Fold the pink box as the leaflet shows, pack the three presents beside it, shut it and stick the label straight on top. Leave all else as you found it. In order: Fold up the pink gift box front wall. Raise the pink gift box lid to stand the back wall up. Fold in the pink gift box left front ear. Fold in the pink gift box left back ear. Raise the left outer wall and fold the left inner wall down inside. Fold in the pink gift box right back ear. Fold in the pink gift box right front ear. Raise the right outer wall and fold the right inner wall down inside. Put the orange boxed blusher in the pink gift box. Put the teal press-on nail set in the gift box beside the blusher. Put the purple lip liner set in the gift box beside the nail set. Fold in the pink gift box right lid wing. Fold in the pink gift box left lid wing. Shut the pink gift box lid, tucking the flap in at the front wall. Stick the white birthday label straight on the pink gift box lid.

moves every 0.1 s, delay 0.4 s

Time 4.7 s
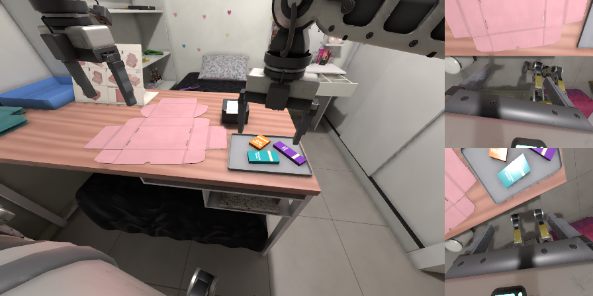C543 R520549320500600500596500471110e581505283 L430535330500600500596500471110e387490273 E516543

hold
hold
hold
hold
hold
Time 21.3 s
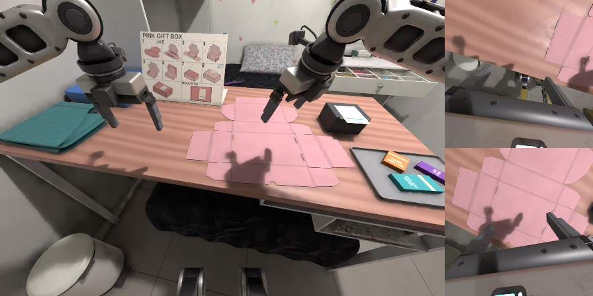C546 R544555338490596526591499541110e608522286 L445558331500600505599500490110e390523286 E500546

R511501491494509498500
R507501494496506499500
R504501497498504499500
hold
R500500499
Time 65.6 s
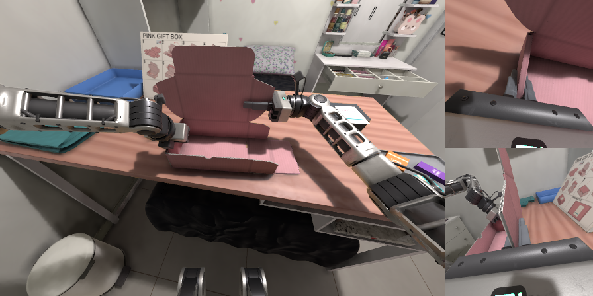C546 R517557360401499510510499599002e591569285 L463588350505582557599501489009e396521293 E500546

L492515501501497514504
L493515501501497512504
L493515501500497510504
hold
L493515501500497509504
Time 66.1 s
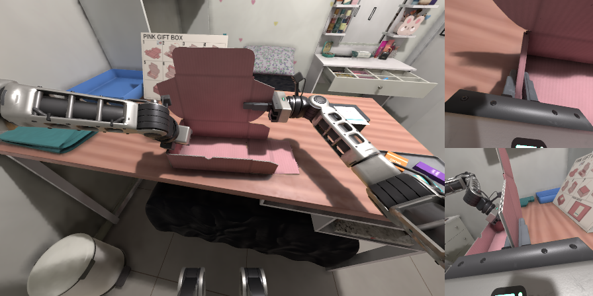C545 R517558360401499510510499599002e590569286 L463588350498581558598512486014e400520296 E500546

L494516501500497508513
L494516501500497505500
L498513501500498500500
L498513502
hold
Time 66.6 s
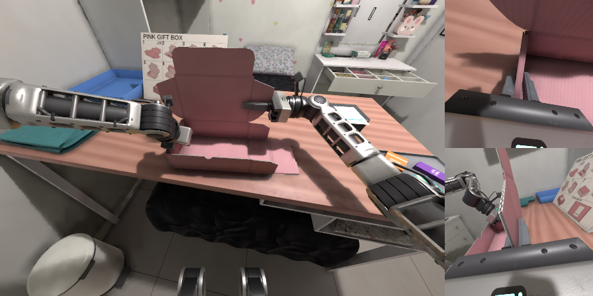C545 R517558360401499510510499599002e590569286 L462589350494581559598517487028e402520297 E500546

hold
hold
L498511502502499500500
L499510502502498498493
L501505501502498493500
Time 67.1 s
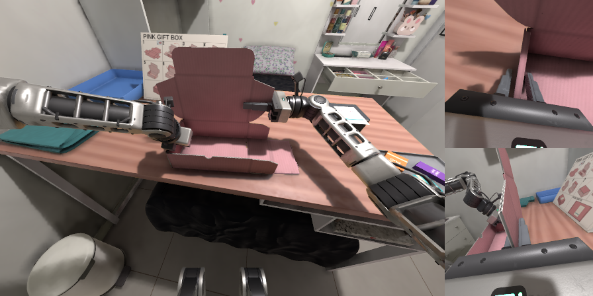C545 R517558360401499510510499599002e590569286 L462590350493582557598517488029e402520297 E500546

L502500500501497490494
R501504501 L503498500501498489500
R501503500500500499500 L502498500501499491484
R500503499501500499500 L501498500
R499502499501500499533
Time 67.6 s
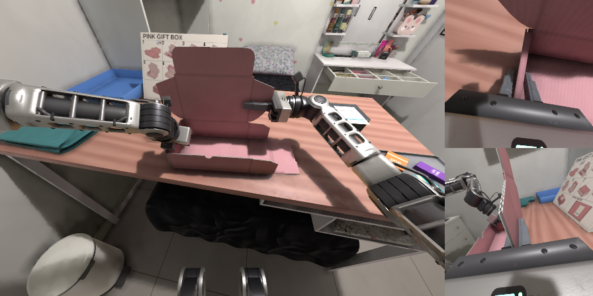C546 R517558359400499510510500600002e590569285 L463589350498583556599510489016e400520296 E500546

hold
L501500501
hold
R505500500 L500501500
R521499500e511494496 L500503500
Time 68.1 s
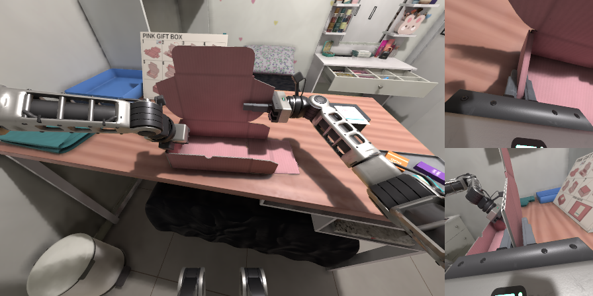C546 R517558359400500510510499600035e591569285 L463588349505583556600501491009e397522293 E500546

R537499500 L500504500
R544499500 L500504500501500500500
R540502501500500498500
R529507505499500491500
R519513508498500485492
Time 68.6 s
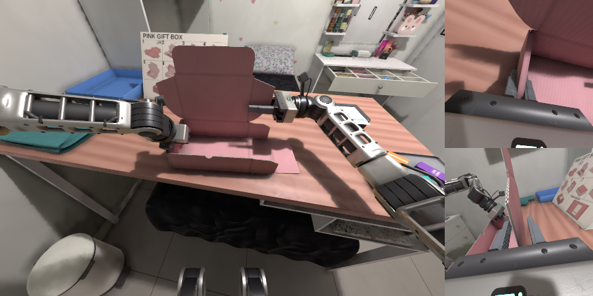C546 R523558359400500510510499600035e593568284 L464589349505583556600500491009e397522293 E500546

R513518509498500483500
R510521509498500483484
R505523507499500483500
R500524505499500483492
R497524504498500483500e500489506
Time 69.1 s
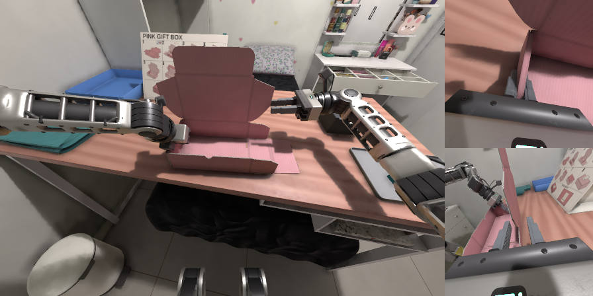C546 R540562361402515510510499600027e599562284 L463589349505583556600500491009e397522293 E500546

R494523503498500483491
R493523501498500482500
R491523500498500482500
R491522500499500483500
R493519497499501485500
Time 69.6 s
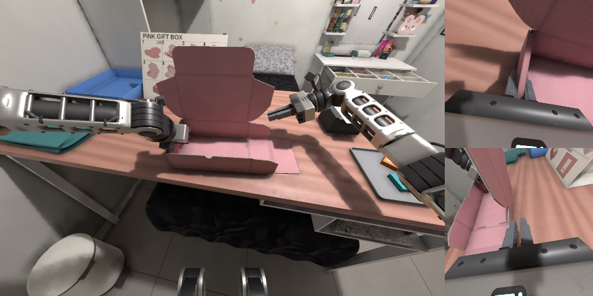C546 R541574364412546508509499600000e599556288 L463589349505583556600500491009e397522293 E500546

R497509485501502492500
R500502475504504497500
R498499472506506497500
R491499474507507496500
R486500478509508495500
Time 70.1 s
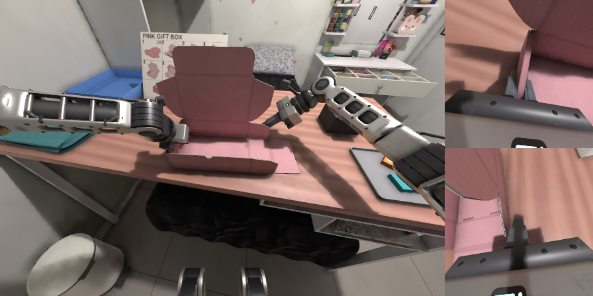C546 R537585363430571508510499600000e597553291 L464589349505583556600500491009e397522293 E500546

R482500481509508492500
R479499485508507490500
R477499490508506489500
R477500495507505487500
R478500500506505486500e480496523
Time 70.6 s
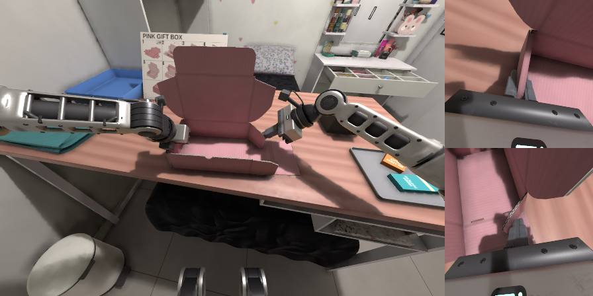C546 R533585349438574527522484596000e609554278 L464589349506583556599500489009e396522293 E500546

R479500505506504486500
R481500508506503485500
R482501511505503484500
R484500514504502484500
R486501518504501484500
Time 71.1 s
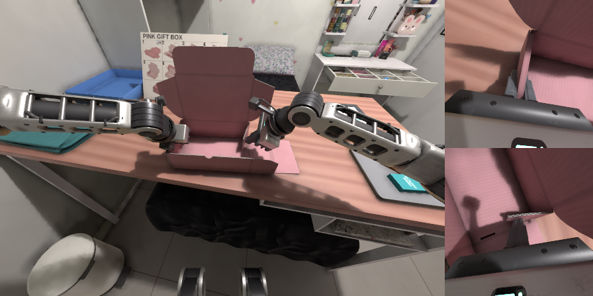C546 R520585347464582544526463589000e601553287 L463589349505583556600500491009e397522293 E500546

R490501518504501487500
R495500510503501493500
R500495500499501499500
R505482488493504504500
R508469479489507508500
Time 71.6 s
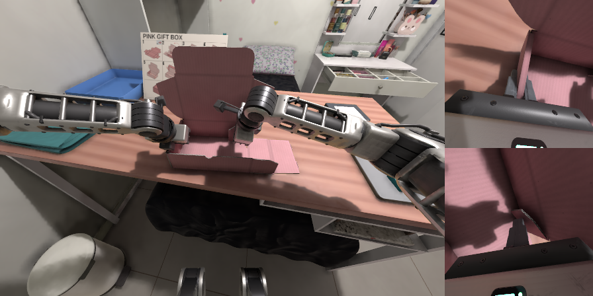C546 R512585354490585552516450585000e584549300 L463589349505583556600500491009e397522293 E500546

R510464475487508510500
R512468473486508509500
R515481467487509506500
R518493461488509504500
R520499458489509503500e521501488
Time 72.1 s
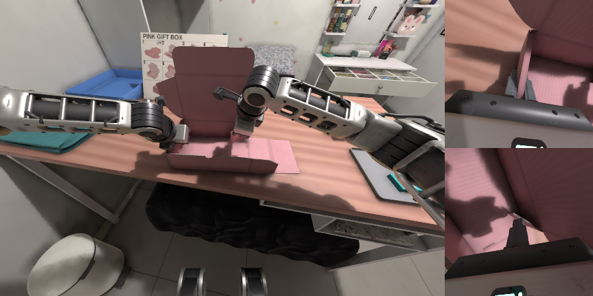C546 R514576349488589544525460588000e585547300 L463589349505583556600500491009e397522293 E500546

R520500457489509503500e525493486
R519503457488510503500e527492484
R517509459488510503500e523499483
R514519463488509503500
R510528469488509503500
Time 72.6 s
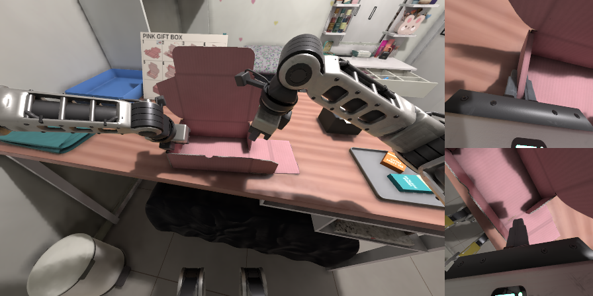C546 R523568329484595526543483589000e593544296 L463589349505583556600500491009e397522293 E500546

R505537481488509503500
R503536495490510502500
R509520512493512501500
R512504525496514501500
R507498532497516501500
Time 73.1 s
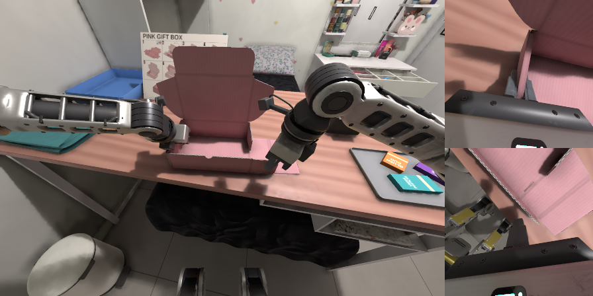C546 R530578309481598508559505581000e605546286 L463589349505583556600500491009e397522293 E500546

R498497533497517500500
R489498531497517500500
R481499527496516500500
R474499520494516500500
R471499514493516500500
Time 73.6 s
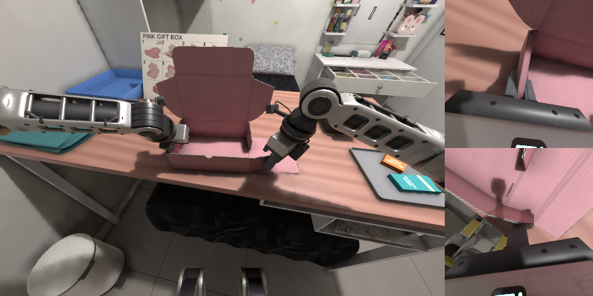C546 R533585319480598502578515561000e606550284 L463589349504583556600500492009e397522293 E500546

R472500506492515500500
R475500499491515500500
R478500494492515500500
R481501492493515500500
R484502488493516499500
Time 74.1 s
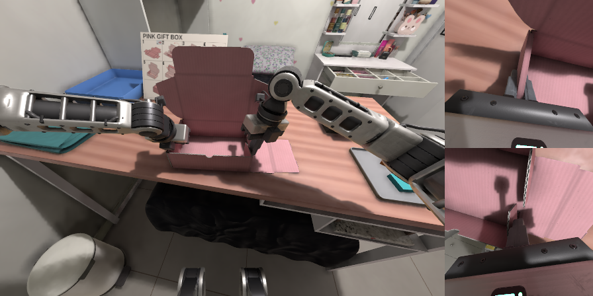C546 R521584331480598497592520533000e592551295 L463589349504583556600500492009e397522293 E500546

R487501487495515499500
R492501492498508499500
hold
hold
hold
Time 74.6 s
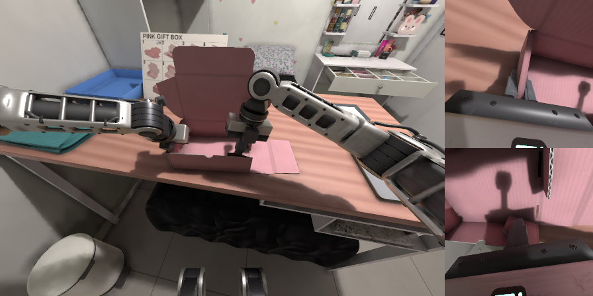C546 R511585326479597488598521501000e583552299 L464589349505583556600500491009e397522293 E500546

hold
R504480509e501484505 L499505500500500500500
R510461517500500501500e505465509 L500506500
R521460519501501505500e519471500
R532471517502502510500
R542485512503503513500
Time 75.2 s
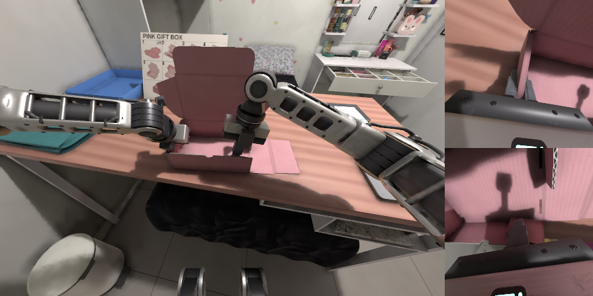C546 R509585325479597489598521497000e582553299 L464589349505583556600500491009e397522293 E500546

R547496508503503513500
R549501506503503513500
R549502506503502513500
R549503506503502513500 L499506500499499497500
R548505506503503513500 L498506500499499493500
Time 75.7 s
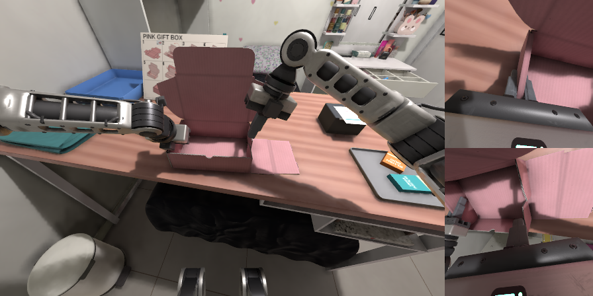C546 R523568333466594493594533495000e594544296 L464589349505583556600500491009e397522293 E500546

R546511506503503513500 L498506499499500491500
R544519505503502513500 L498506499499500490500
R536529504503502511500 L498506499499500490500
R523535503502502508500 L498505500499499491500
R501524503501501505500
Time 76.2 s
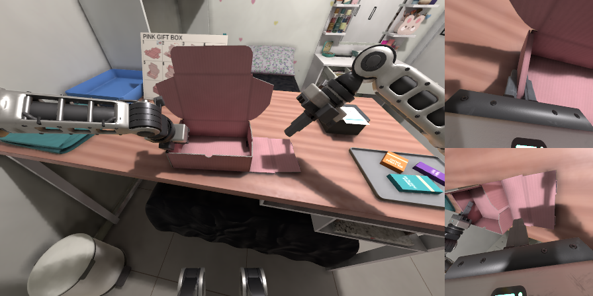C546 R551569336444583501582556493000e614548276 L463589349509583555599495491009e395523292 E500546

R482508503
R473501502
R472498502500500499510
R469489503500500499507 L500506500500500503500
R467480504500500499517 L500506500500500507500
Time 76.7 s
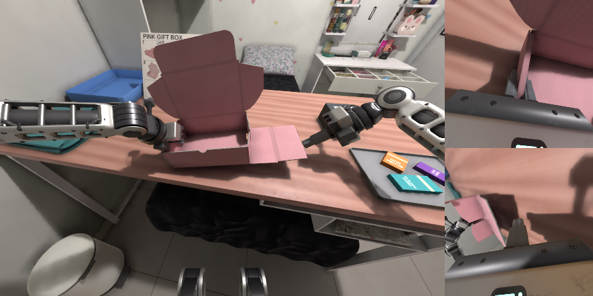C546 R566583338429571507570571493000e619552264 L463589349521581554598480491009e390525287 E500546

R464479503500500499500 L501506500500500509500e513495512
R462483503500500497520 L501506500500500510500
R460489504499500495500 L501506500500500510500
R461494504499500494500 L500506500500500508500
R477497503500500496500 L500506500500500506500
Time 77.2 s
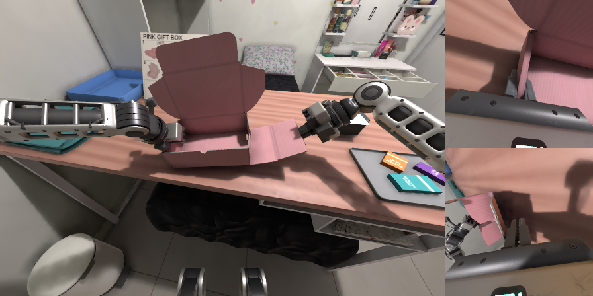C546 R550578340430571507571570494016e614554271 L463589349518582555598485491009e391525288 E500546

R493499501
hold
hold
hold
hold
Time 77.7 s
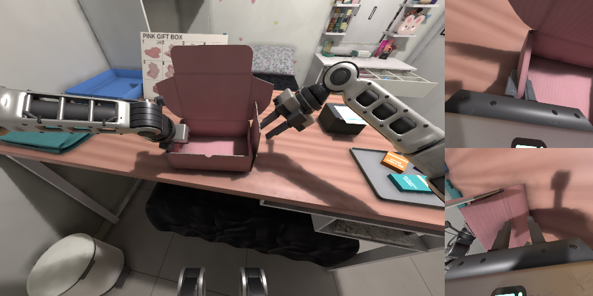C546 R531572341436577506576564493035e606553282 L464589349506583556600499491009e397522293 E500546

R499500501
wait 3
R489500502502502496507
R479501503505504492514
R476502502506505490500
R478503502506505489508
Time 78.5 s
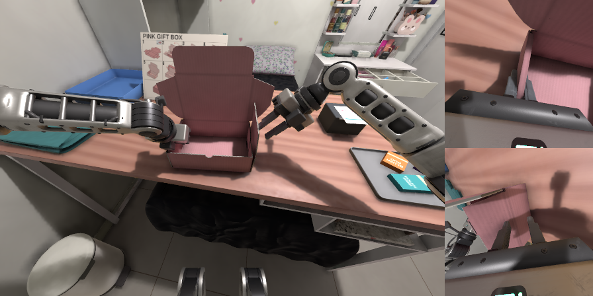C546 R531572341436577506576564493035e606553283 L464589349505583556600500491009e397522293 E500546

R483507501506504487500
R489512501506504485505
R494513500507504484500
R496513500507503484500
R499512501507503484500
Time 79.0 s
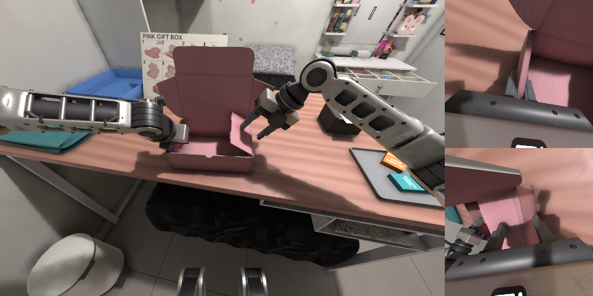C546 R521573342451585518586551492057e601552288 L463589349505583556600500491009e397522293 E500546

R501511501508503485494
R503511501509502485500
R504512500510502486489e492496506
R506515500511502487500
R508516500511501487500
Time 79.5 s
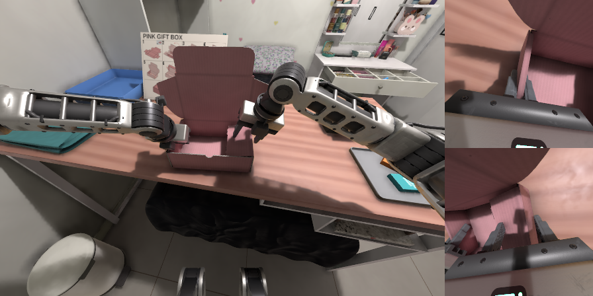C546 R519579343479592533596525491061e593549295 L464589350505583556600500491009e397522293 E500546

R506515501510500486500
R504512501508500486491
R505507501505500489500
R507503500501500494486
R506501500500501502500
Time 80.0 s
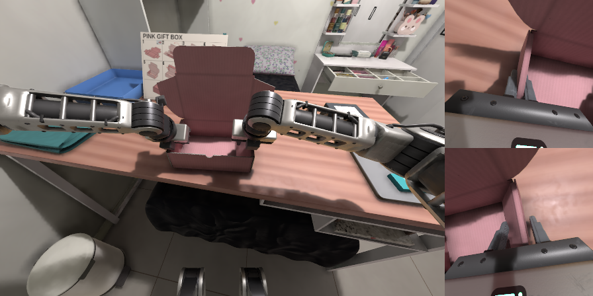C546 R521585342503586551600502491045e589548297 L464589350505583556600500491009e397522293 E500546

R504503501500501507490
R501501502500500510490
R500501501500501509500
R499500501500501504497
R500501501500500498504
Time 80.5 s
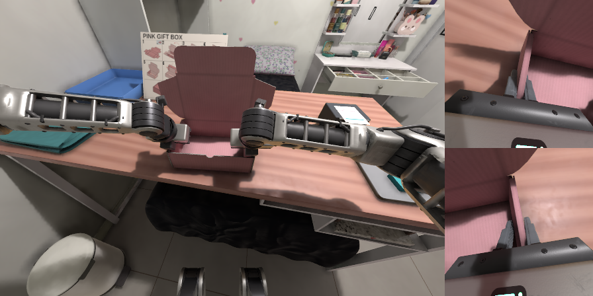C546 R523587342509581557599495491018e588549298 L464589349505583556600500490009e397522293 E500546

R500505501499500495500
R500509500499500496500
R500507500500500498500
hold
R500505500500500499500
